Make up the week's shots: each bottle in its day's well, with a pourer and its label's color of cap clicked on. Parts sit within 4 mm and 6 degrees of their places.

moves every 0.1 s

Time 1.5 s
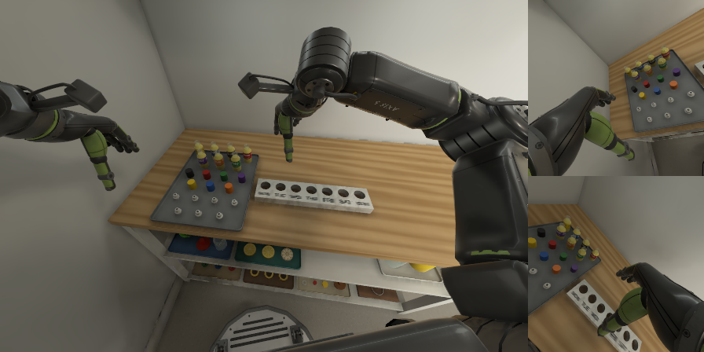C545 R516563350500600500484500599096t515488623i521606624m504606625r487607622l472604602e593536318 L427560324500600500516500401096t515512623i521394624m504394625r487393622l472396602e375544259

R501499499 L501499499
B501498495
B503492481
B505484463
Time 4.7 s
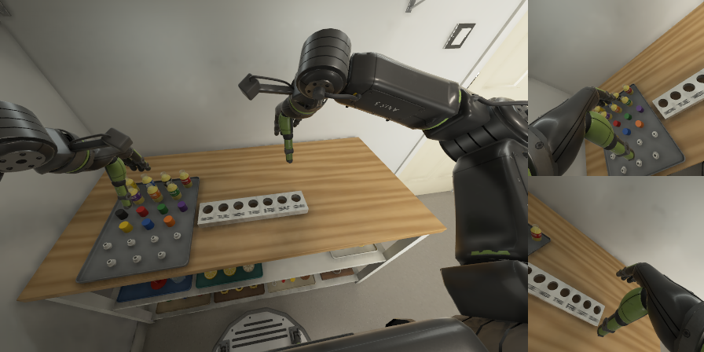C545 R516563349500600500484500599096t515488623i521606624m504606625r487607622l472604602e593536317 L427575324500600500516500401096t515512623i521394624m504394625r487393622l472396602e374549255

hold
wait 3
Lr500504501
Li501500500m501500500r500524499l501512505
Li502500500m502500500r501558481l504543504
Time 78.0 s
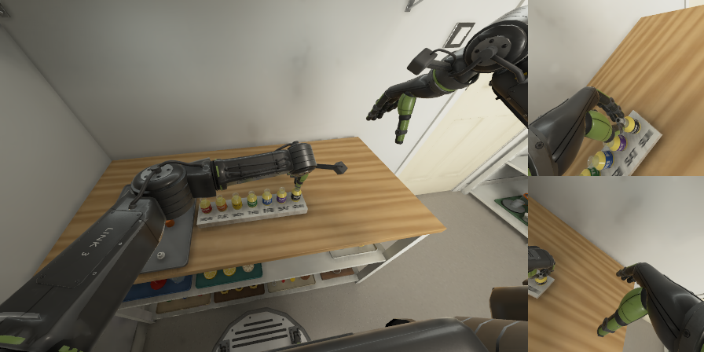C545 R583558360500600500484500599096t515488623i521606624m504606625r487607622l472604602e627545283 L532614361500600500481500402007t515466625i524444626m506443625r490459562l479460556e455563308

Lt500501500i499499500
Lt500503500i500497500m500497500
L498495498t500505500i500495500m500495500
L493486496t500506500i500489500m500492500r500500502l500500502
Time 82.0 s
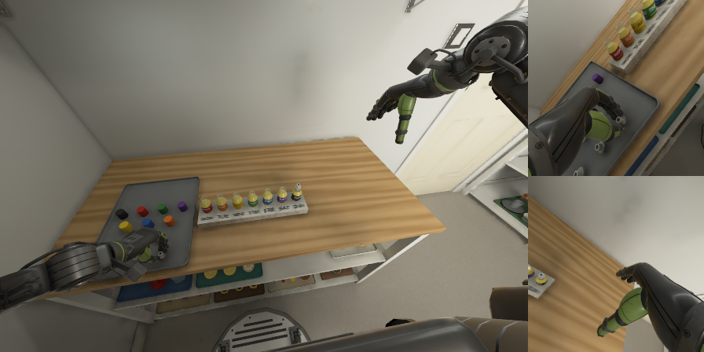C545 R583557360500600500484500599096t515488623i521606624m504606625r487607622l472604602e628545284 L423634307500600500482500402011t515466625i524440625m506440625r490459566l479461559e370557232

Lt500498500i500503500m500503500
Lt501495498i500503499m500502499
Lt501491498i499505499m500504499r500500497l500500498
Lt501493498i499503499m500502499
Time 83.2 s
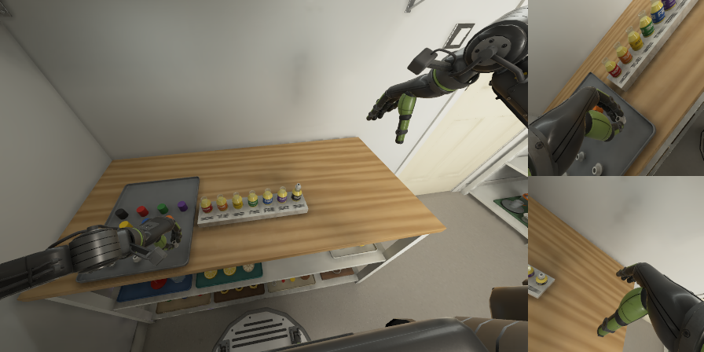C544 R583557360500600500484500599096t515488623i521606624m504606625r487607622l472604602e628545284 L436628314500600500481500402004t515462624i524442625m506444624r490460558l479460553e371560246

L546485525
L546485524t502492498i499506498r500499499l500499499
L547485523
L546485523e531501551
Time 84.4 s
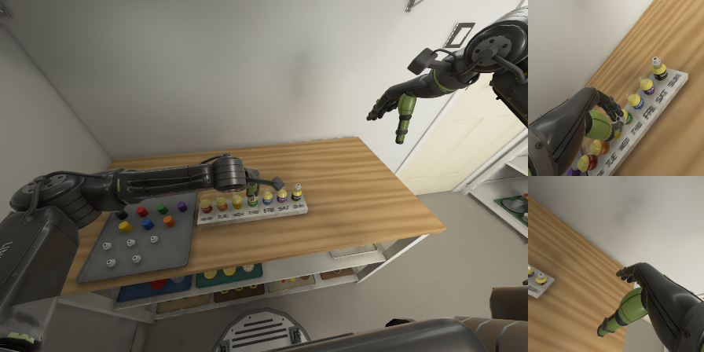C545 R583558360500600500484500599096t515488623i521606624m504606625r487607622l472604602e627545283 L495610346500600500482500402005t515462624i524442626m507443624r489457556l478458551e416561302

L544486522t502491497i498507497m499503499e548491518
L544486522
L541488521t502491497m500504499
L529500515i499507498m500503500
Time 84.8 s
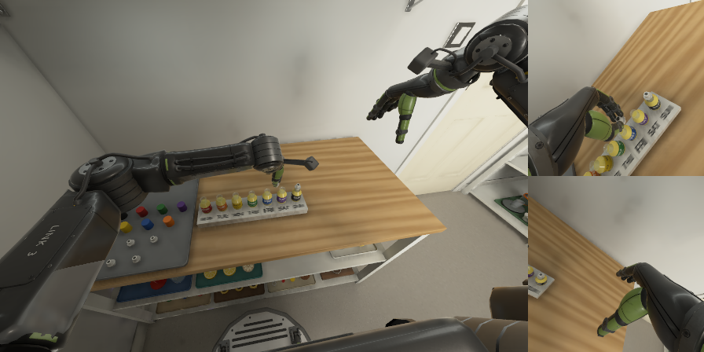C545 R583557360500600500484500599096t515488623i521606624m504606625r487607622l472604602e627545283 L513605357500600500481500402004t515462624i524442625m506444624r489457556l478458551e436557308

L515510508t502490497i499508498m500503499
L505509502
L500503500t501495499i499505499m500500499
Lt501497499i499504498m500499500r500500501l501500501
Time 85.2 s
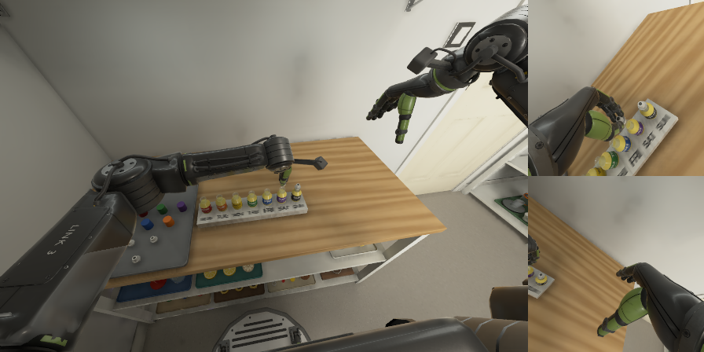C545 R583557360500600500484500599096t515488623i521606624m504606625r487607622l472604602e627545283 L518608359500600501481500402004t515462624i524442626m506445624r489457556l478458551e441559309

Lt501498500i499504499r500501502l501501502
L499499498i499503499r500501503l501501503
L498503497i499504499r500501503
L498508496i499503499m501499501l500501502
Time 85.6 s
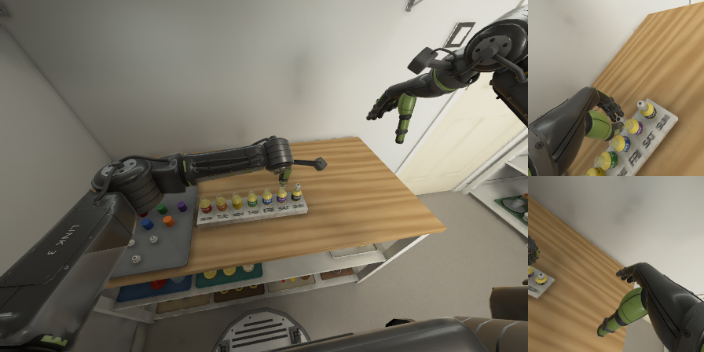C545 R583557360500600500484500599096t515488623i521606624m504606625r487607622l472604602e627545283 L518609359500600501481501402005t515463625i524442626m506444624r490458559l479459554e440560309

L498510497t501498499r500500502l500501502
L499509498i499502499r500500502
L499509499t501499499r500500503l501500502
L500509499499500500500r500501502
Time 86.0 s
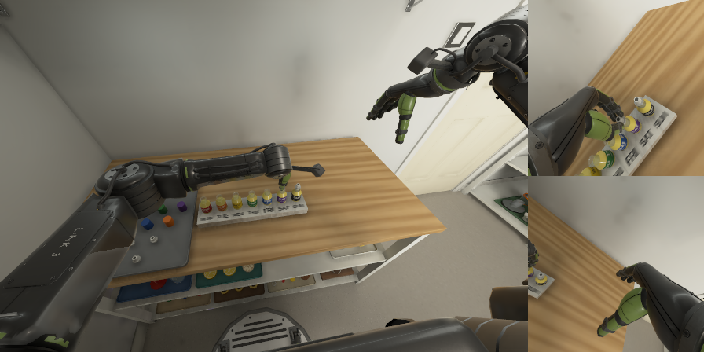C545 R583557360500600500484500599096t515488623i521606624m504606625r487607622l472604602e627545283 L517613359500600501481501402006t515464624i524442626m507443625r490459561l478460555e440563308

L499509499t501498500r500501502l501500502
L499510498t501494499i499503499r500501500l501500500
L499510498t502489497i499504499m500501500r500499498l500500498
Lt502487496i499505498m499502499r500500497
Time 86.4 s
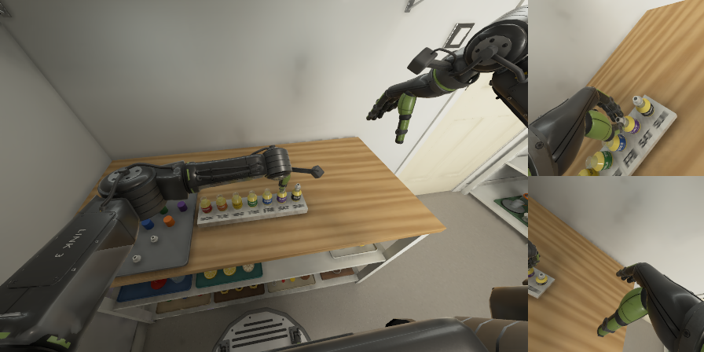C544 R583557360500600501484500599096t515488623i521606624m504606625r487607622l472604602e627545284 L518615360500600501482501402006t515464625i523443625m507444624r490460562l479460556e441564309

L499503498t502489497i499505499l500500498
L498497498m500501500r500499497l500499498e501495501
L498494498t502489497r500499497l501499498e500493501
L499492498t502493497i499505498m500501500l500499498
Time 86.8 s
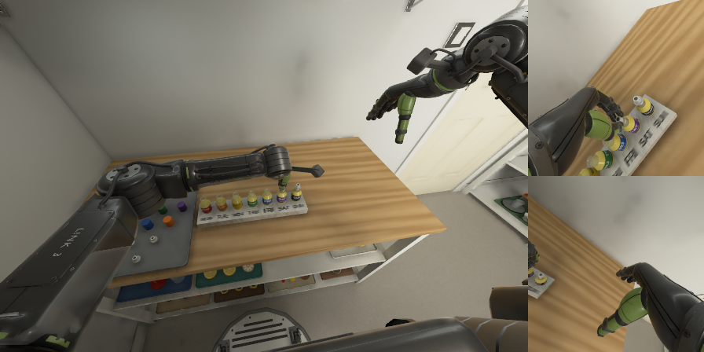C545 R583558360500600500484500599096t515488623i521606624m504606625r487607622l472604602e627545283 L517614359500600500482500402005t515463624i524442626m506444624r490459559l478460554e440562309

L499492498t501496499i500503499m500500501r500499498
L499495498t501497499r500499500
Lr500500502l501500501
Li499503499l501501502
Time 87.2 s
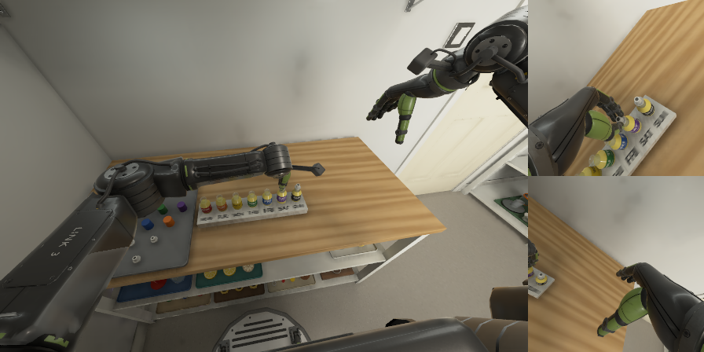C545 R583558360500600500484500599096t515488623i521606624m504606625r487607622l472604602e627545283 L517613358500600500482500402006t515463624i524442626m506443625r490458558l478459553e440562309

Lt501498499r500501503l501501503
L499500499i499502499m500499500
L499502499r500500502
L499503499t500499500i500501500r500500501
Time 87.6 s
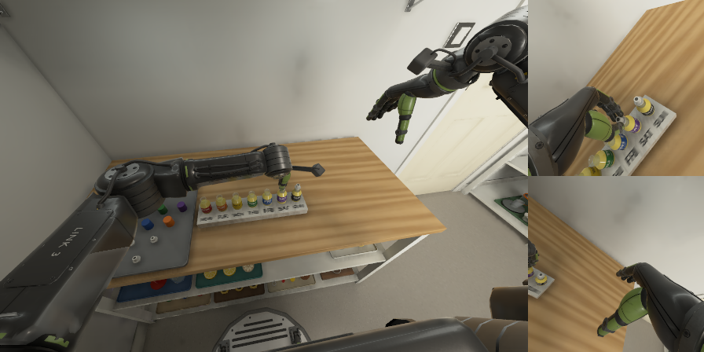C545 R583558360500600500484500599096t515488623i521606624m504606625r487607622l472604602e627545283 L517613358500600500481500402006t515464624i524442626m506443625r490459561l479460555e440562308

Lt500500501i500500501m500501500r500500499l500500499
Lt500502500i500498500m500498500
Lt500504500i500496500m500496500
L495490497t500508499i500491499m500492500r500500501l500500501
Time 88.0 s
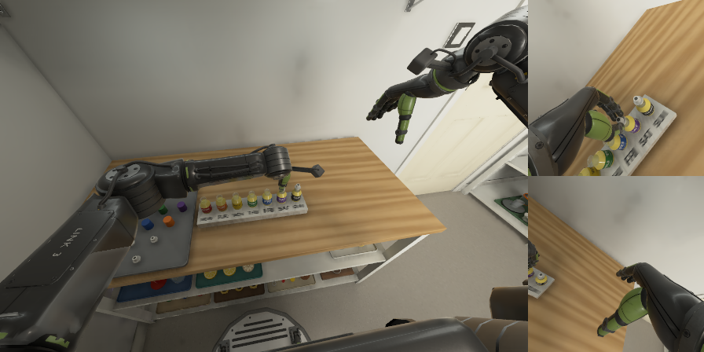C545 R583558360500600500484500599096t515488623i521606624m504606625r487607622l472604602e627545283 L517614359500600500482500402010t515466624i524440626m506441625r490459560l479460555e440563308

L489478495t500506500i500494500r500500502
L474479491l500500502
L458491485r500500502e460496493
L448500482i500501500r500500502l500500502e449500487
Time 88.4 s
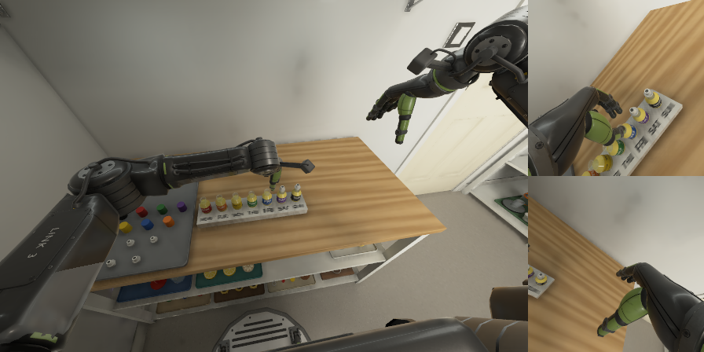C545 R583558360500600500484500599096t515488623i521606624m504606625r487607622l472604602e627545283 L507607355500600500482500402022t515472624i524434626m506435625r490459562l478460556e429559307

L446504481500500500500e449500483
L446505481r500500502l500500502e451502479
L447505481e452502475
L446505480e452502470
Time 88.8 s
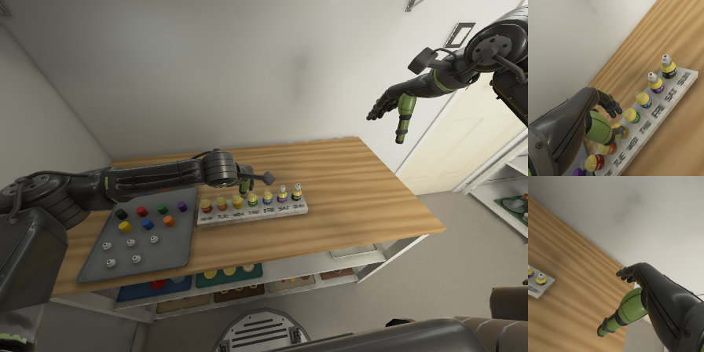C545 R583557360500600500484500599096t515488623i521606624m504606625r487607622l472604602e627545283 L487609348500600501482501402022t515472624i524435626m506435625r490459564l478460558e407560297

L446506480r500501501e456500467
L447505481l501501501e457498463
L447505481e460498459
L446505481e463498455
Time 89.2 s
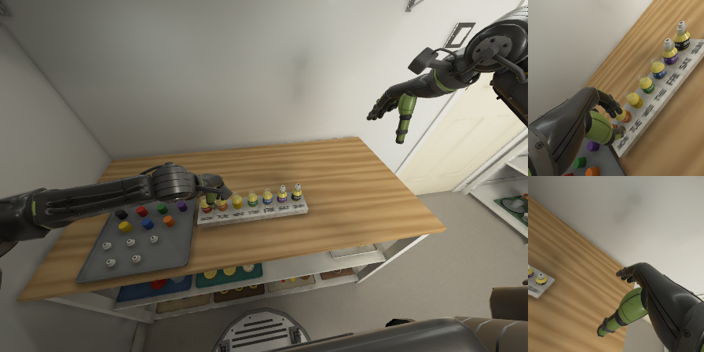C545 R583557360500600500484500599096t515488623i521606624m504606625r487607622l472604602e628545283 L462612338500600500482500402022t515472624i524435626m506435625r490460566l479461559e388560281

L446505481e466495452
L446505481
L446504481
L446505480
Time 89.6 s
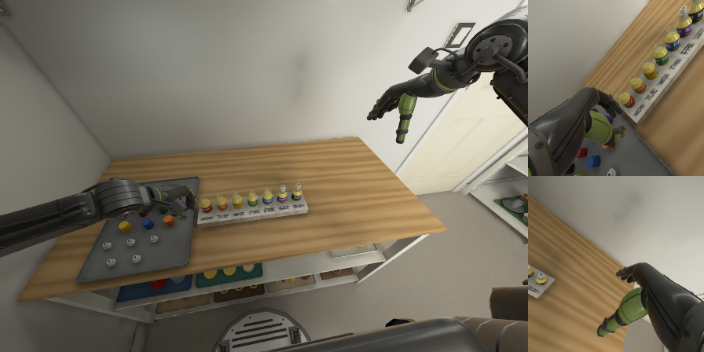C545 R583557360500600500484500599096t515488623i521606624m504606625r487607622l472604602e628545283 L439614330500600500482500402022t515472624i524435626m506435625r490460566l479461560e375558259

L446505480500500501500
L448508481
L451512482
L462517486
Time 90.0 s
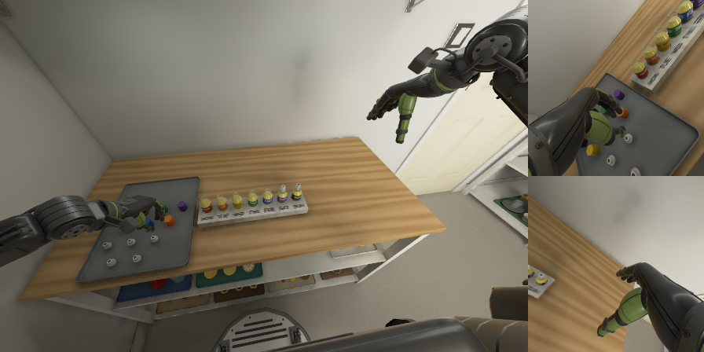C544 R583557360500600500484500599096t515488623i521606624m504606625r487607622l472604602e628545284 L417618322500600500482500402022t515472624i524435626m506435625r490460566l479461560e370555237

L479521492
L492517497
L498508499
hold
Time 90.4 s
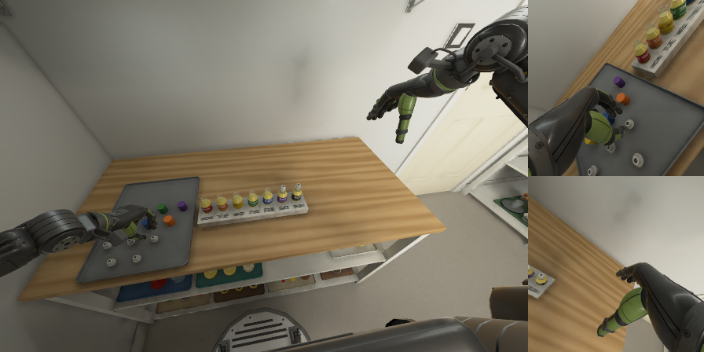C545 R583557360500600500484500599096t515488623i521606624m504606625r487607622l472604602e628545284 L411625320500600500482500402022t515472624i524435626m506435625r490460566l479461560e370556233

hold
L500500499
L501509498
L501518497t500495500i500506500m500505500
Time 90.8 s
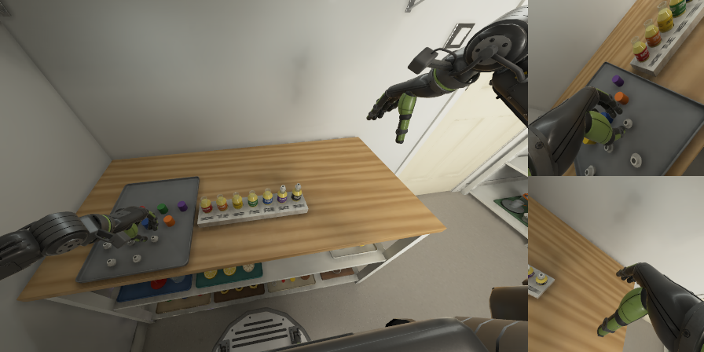C544 R583557360500600500484500599096t515488623i521606624m504606625r487607622l472604602e628545284 L411627320500600500482500402022t515472624i524435626m506435625r490460566l479461560e370556234

L501519498
L501516498t500495500i500507500m500505500
L500509498t500495500m500505500
L500502499t500496499i499503499m500502499
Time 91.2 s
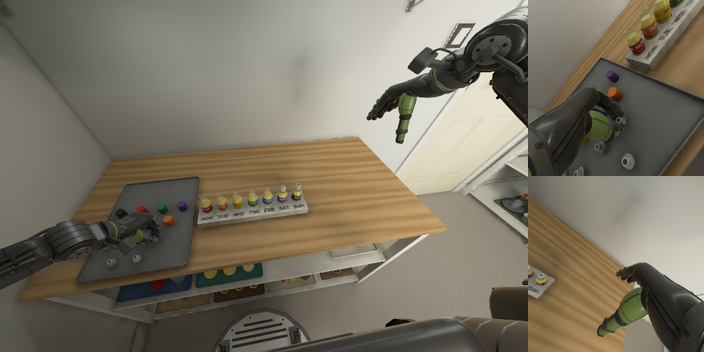C545 R583557360500600500484500599096t515488623i521606624m504606625r487607622l472604602e628545284 L412634319500600500482500402009t515465625i524442626m506441625r490460566l479461560e370558235

Lt500497500i500501500m500502500
Lt501496499i499505499m500502499
Lt501493498i499506499m500503499r500500497l500500497
Lt501495498i499505498m500502499
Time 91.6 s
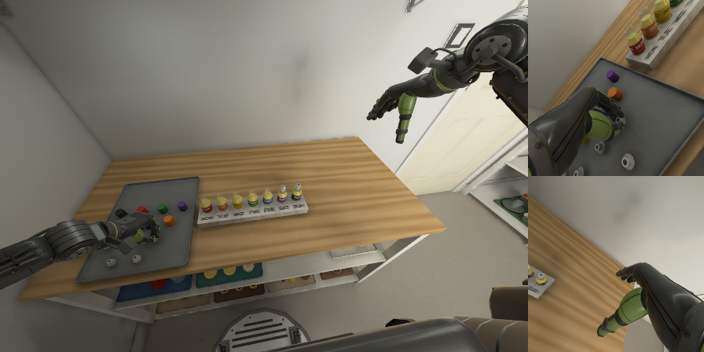C545 R583557360500600500484500599096t515488623i521606624m504606625r487607622l472604602e628545284 L412634319500600500482500402005t515464624i524444626m506443625r490460564l479461558e370558236

Lm500502499r500500497
Li500504499r500500497l501499498
L500497499t501494499l501499498
L503486501t501492498i499505499m500503499r500500497l500499498
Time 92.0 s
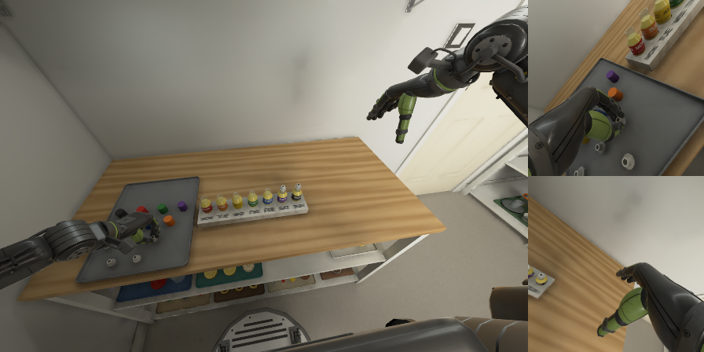C545 R583557360500600500484500599096t515488623i521606624m504606625r487607622l472604602e628545284 L412633319500600500482500402005t515464624i524444626m506443625r491460561l479460555e370558235

L510475504l500500498
L524474509t501494498r500499498l500500498e501496516
L538478514t501496499i499504499m500501500l500499499
L545482517t501497499r499498500
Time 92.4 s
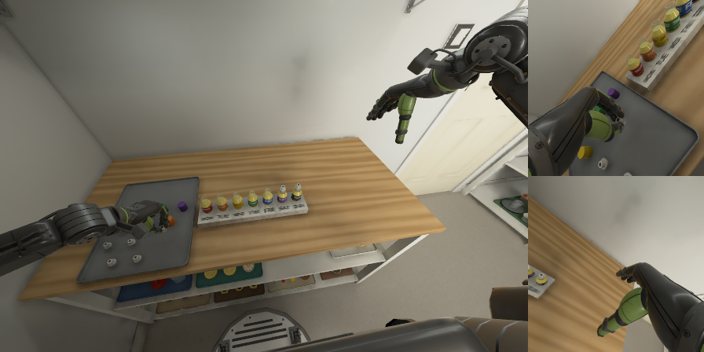C544 R583557360500600500484500599096t515488623i521606624m504606625r487607622l472604602e628545284 L424623324500600500482500402005t514464624i524444626m506443625r491459559l479460553e370557242

L547486518i499503499r499499501l500500501
L547486518t502498500m500501500r500500502l500501502
L547486517t502498500i500502499r500501502e518503548
L547486517r500501502l501500502e522501548
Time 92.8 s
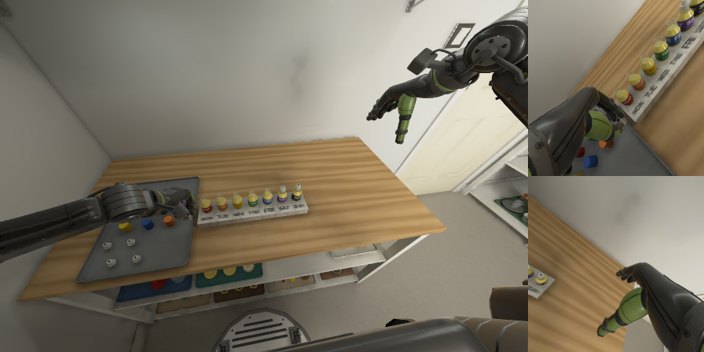C545 R583557360500600500484500599096t515488623i521606624m504606625r487607622l472604602e628545284 L444617332499600500482500402006t515465625i524444626m506443625r490459561l478460555e376560262

L547486517t501498499r500500502l501500502e526502547
L547486517500500499500m500499500r500500502e528500544
L546487517r500500502l500501502e530499541
L546486517t500499500e535498540
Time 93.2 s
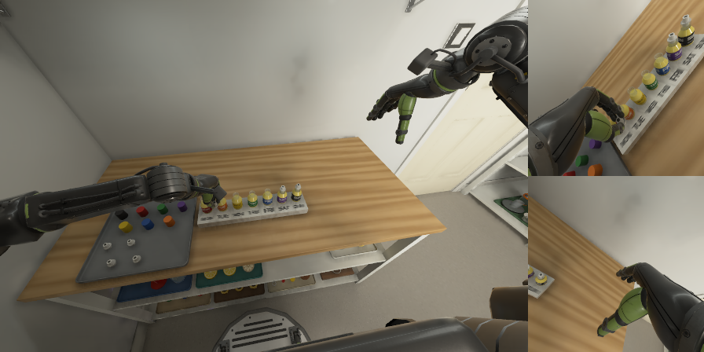C545 R583558360500600500484500599096t515488623i521606624m504606625r487607622l472604602e628545283 L461613339500600500482500402006t515465624i524444626m506443625r490459563l479460557e388560281

L546486517t500498500e539498538
L546486517t501496499m500501499e541496535
L546486517t501497499i499502499l500499499e541494531
L546486516m500501500r500500499e544494528
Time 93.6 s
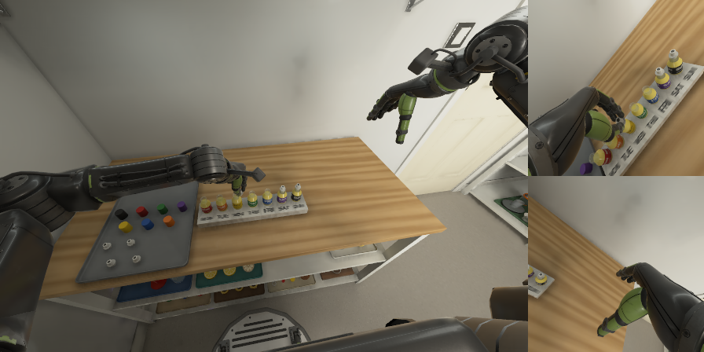C545 R583558360500600500484500599096t515488623i521606624m504606625r487607622l472604602e627545283 L484607349499600499482499402006t515465624i524444626m506443625r490459564l478461557e405558297

L545486516e544494524
L545490516t501495499i499503499m500501500e544498520
L541497515r500500499l501500499e542500516
L527508509r500499498e528504509
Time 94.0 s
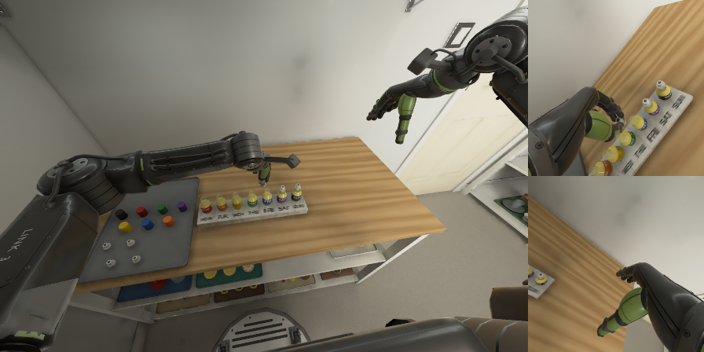C545 R583558360500600500484500599096t515488623i521606624m504606625r487607622l472604602e627545283 L502604356499600499481499402005t515464624i524444626m506443625r490459563l479460557e424556306

L512515504m500502499l500500498
L502511500t501497499l500500499
L499504499m500501499
Lt501498500r500500501l500500501
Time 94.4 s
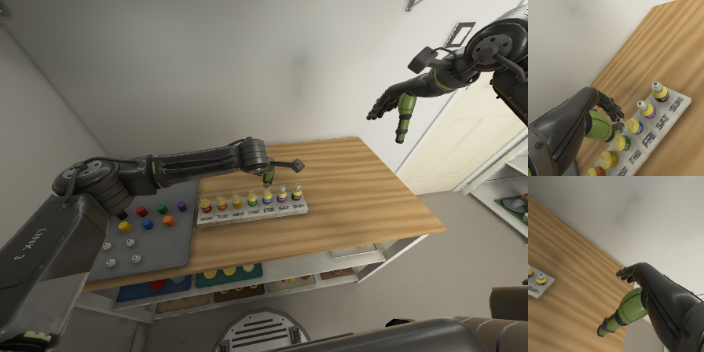C545 R583557360500600500484500599096t515488623i521606624m504606625r487607622l472604602e627545283 L504608357500600500482500402006t515464624i524444626m506443625r490459561l479460555e427559307

Li500502499r500501501
L499500499t501496499i499503499m500501500
L499504499t501496499
L499508499t501497499i499502500
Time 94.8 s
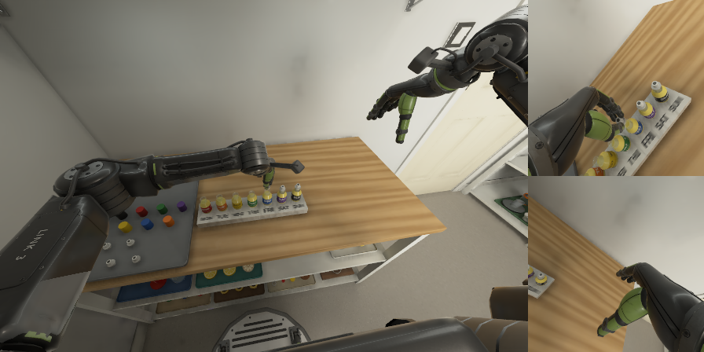C545 R583557360500600500484500599096t515488623i521606624m504606625r487607622l472604602e627545283 L504610357500600500482500402006t515464624i524444626m507443625r490459562l478460556e427559306

L500509499t501498499
L500509498m499500500r500500501l501500501
L499509498t501498500
L499509499t501499500i500502499
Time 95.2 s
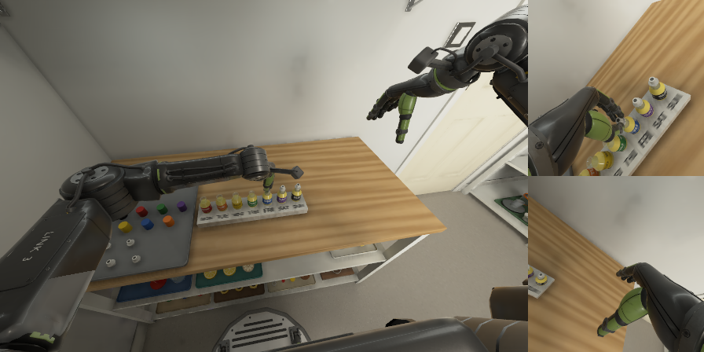C545 R583557360500600500484500599096t515488623i521606624m504606625r487607622l472604602e627545283 L504614357500600500481500402006t515465625i524445626m506443625r490459563l479460557e427562306

L499508499r500500501l500500501
L499510498m501499501
L499510498t500497499
Lt500495499m501499501
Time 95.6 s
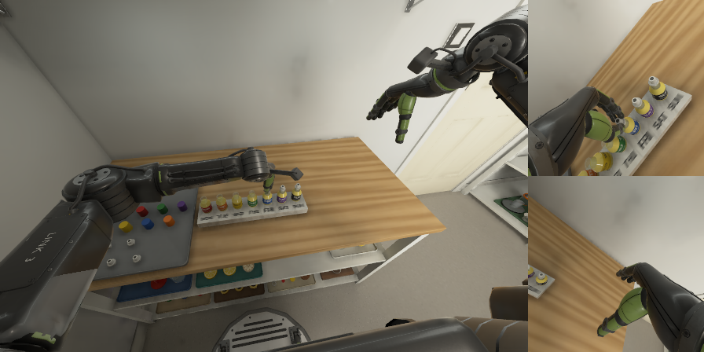C544 R583557360500600500484500599096t515488623i521606624m504606625r487607622l472604602e627545284 L505615358500600501482501402006t515467625i524446625m506444624r490459564l479460558e428563307

L499503498499500500500t500493498i500501500m500499501r500500499l500500499
L499498498t500491498i499502500m500500501r500500497l500500498
L499494499
L499492498t500493498i499502499r500500497l501499498
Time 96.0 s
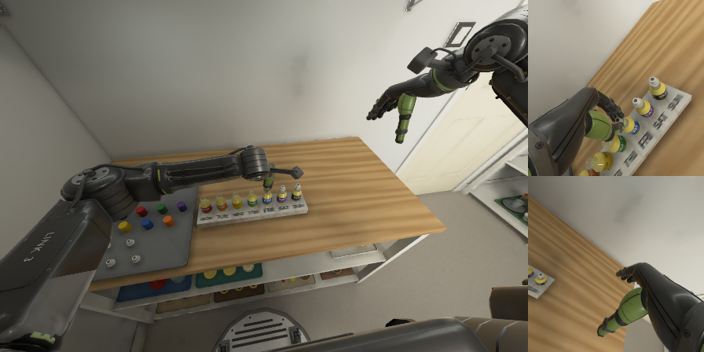C545 R583557360500600500484500599096t515488623i521606624m504606625r487607622l472604602e627545283 L504613357500600500482500402005t515464624i524444626m506443625r490459561l478460556e428562306

L499492498t500496499m500501500r500499498l501499498
Lt501497499r500499499l500500499
Li500502499r500500501l500501501
Lt501498500
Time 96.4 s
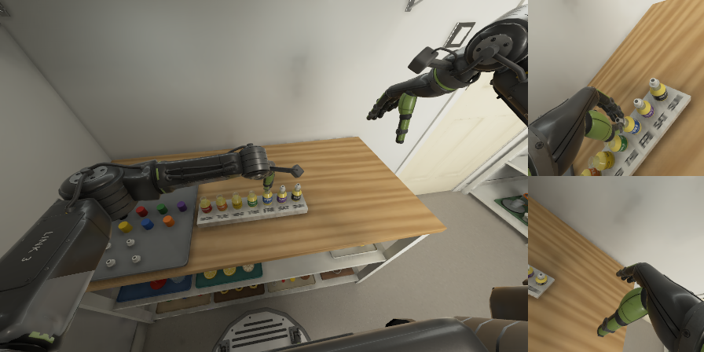C545 R583557360500600500484500599096t515488623i521606624m504606625r487607622l472604602e627545283 L504612357500600500482500402006t515465624i524444626m506443625r490459561l479460555e427562306

L499499499i500501500m500499500r500500502l500500502
L499502499t500498499r500500502
L499505499t500499499m500500499l500500501
L499504499i500501500m500501500r500500499l500501500
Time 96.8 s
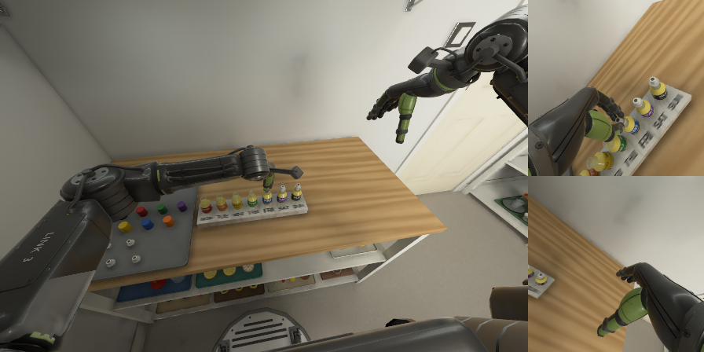C545 R583557360500600500484500599096t515488623i521606624m504606625r487607622l472604602e627545283 L504614357500600500482500402007t515465624i524444626m506442625r491459563l478460557e427563306

Lt500502500i500499499m500499500l500500499e503498501
Lt500503500i500497499m500497500
L498497498t500505500i500494499m500495500
L493487496t500507500i500491500m500493500r500500502l501500501
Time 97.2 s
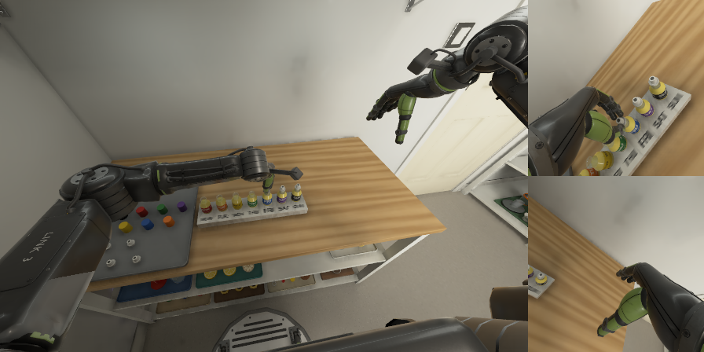C545 R583558360500600500484500599096t515488623i521606624m504606625r487607622l472604602e627545283 L504614356500600500482500402014t515469624i524440625m506439625r491459561l478460556e427562306

L486477492t500504500l501501502
L471483485l501501503
L458497478r499500502l500500502e458498484
L451505475l500500502e455500479
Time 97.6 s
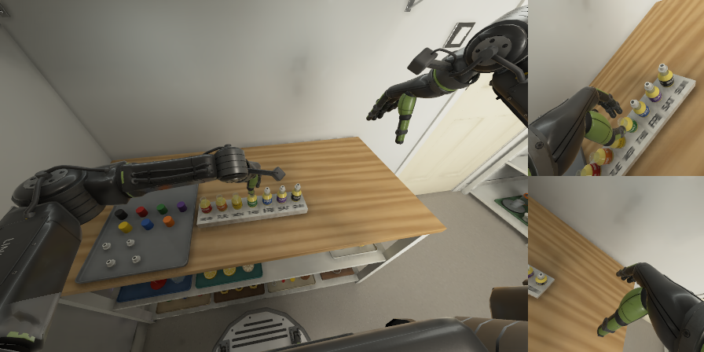C545 R583557360500600500484500599096t515488623i521606624m504606625r487607622l472604602e627545283 L490609349500600501482501402022t515472624i524435625m506434625r490459564l479461559e415559302

L450506474r500500502e454501474
L451507474e455502470
L452507475r500501501e458501467
L451507475e460499463
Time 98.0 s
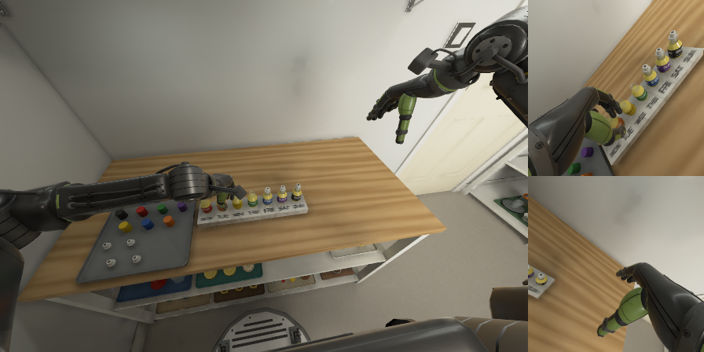C545 R583557360500600500484500599096t515488623i521606624m504606625r487607622l472604602e628545283 L470612338500600500482500402022t515472624i524434625m506434625r490460566l479461560e395560289

L451507475
L451507474
L451507474
L451507475500500501500
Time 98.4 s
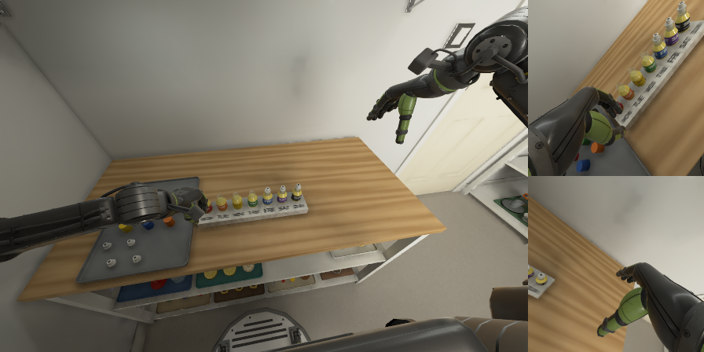C545 R583557360500600500484500599096t515488623i521606624m504606625r487607622l472604602e628545283 L452615329500600500482500402022t515472624i524434625m506434625r490460566l479461560e379560268

L450507475
L450507474
L451507474
L451507474
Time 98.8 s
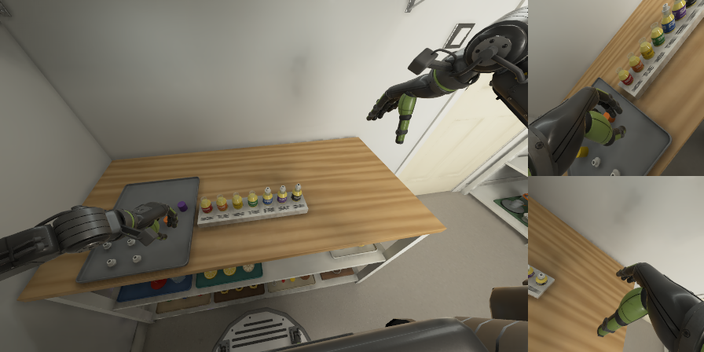C545 R583557360500600500484500599096t515488623i521606624m504606625r487607622l472604602e628545284 L428619316500600501482501402023t515472624i524434625m506434625r490460566l479461560e370557243

L452507474
L452507475
L454507476
L466510482
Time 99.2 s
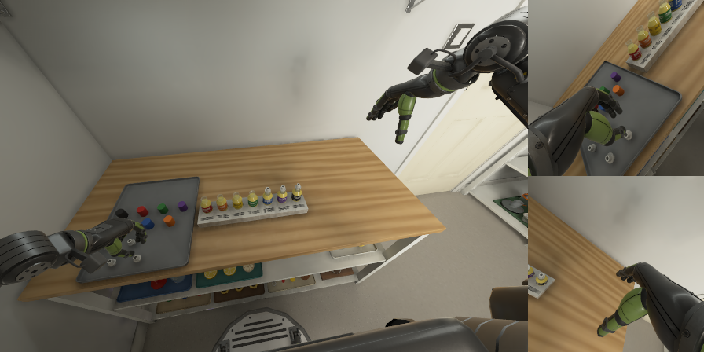C544 R583557360500600500484500599096t515488623i521606624m504606625r487607622l472604602e628545284 L411622307500600501482501402023t515472624i524434625m506434625r490460566l479461560e370552220

L479511489
L490507495
L496502498
hold
hold
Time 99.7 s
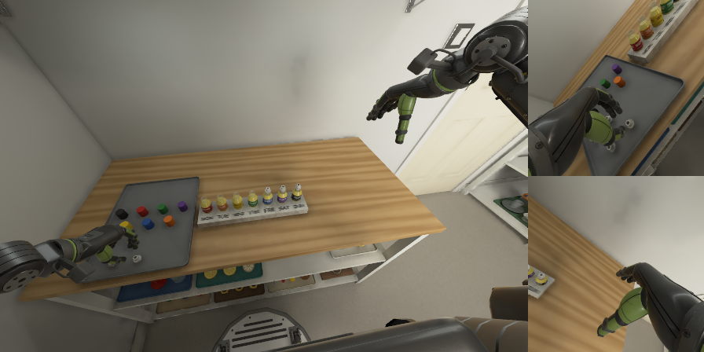C544 R583557360500600500484500599096t515488623i521606624m504606625r487607622l472604602e628545284 L405625304500600501482501402023t515472624i524434625m506434625r490460566l479461560e371550216

hold
hold
L501500500
hold
L501499500
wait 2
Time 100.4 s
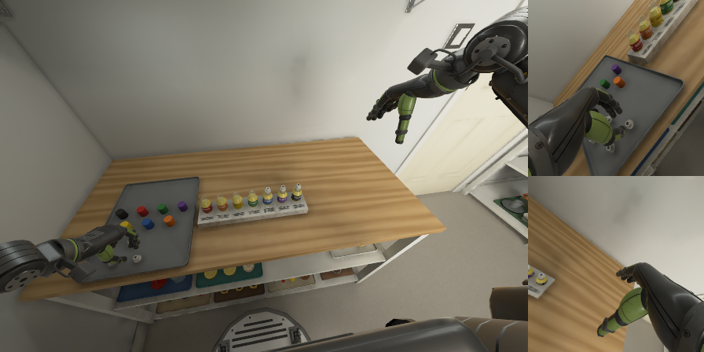C544 R583557360500600500484500599096t515488623i521606624m504606625r487607622l472604602e628545284 L405625304500600501482501402023t515472624i524434625m506434625r490460566l479461560e371551216

hold
L500507499
L500514498
L501516498
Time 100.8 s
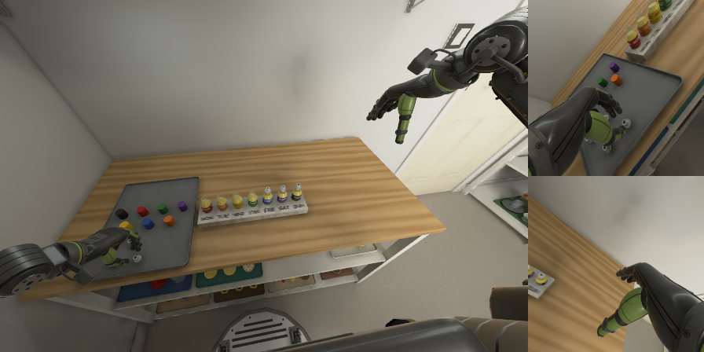C544 R583557360500600500484500599096t515488623i521606624m504606625r487607622l472604602e628545284 L405628304500600500482500402023t515472624i524434625m506434625r490460566l479461560e371551217

L500513499t500495500i500504500m500505500
L500511499
L500509499t500495500i500504500
L501505499t500496500i500505500m500505500
